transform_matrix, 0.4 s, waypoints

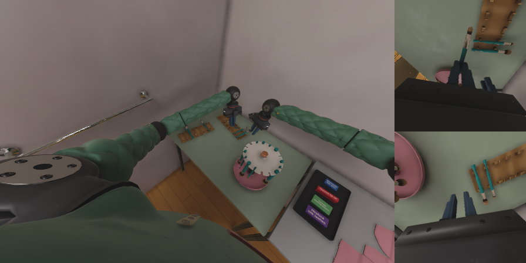R 802 -100 880, -12 15 -98, 75 66 1, 18. L 794 42 905, -26 -24 -93, 66 -75 1, 8. Base. Camera 138 28 1565, 59 25 -77, 38 -92 -1
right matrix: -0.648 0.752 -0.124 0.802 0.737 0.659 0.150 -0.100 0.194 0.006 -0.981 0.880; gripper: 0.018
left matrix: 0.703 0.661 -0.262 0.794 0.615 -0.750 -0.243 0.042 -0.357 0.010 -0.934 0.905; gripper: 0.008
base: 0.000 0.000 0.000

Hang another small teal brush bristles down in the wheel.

right matrix: -0.771 0.637 -0.004 0.864 0.637 0.771 0.004 -0.031 0.006 0.001 -1.000 0.827
left matrix: 0.330 0.877 -0.350 0.706 0.590 -0.481 -0.648 0.006 -0.737 0.008 -0.676 0.923; gripper: 0.005
base: 0.000 0.000 -0.001
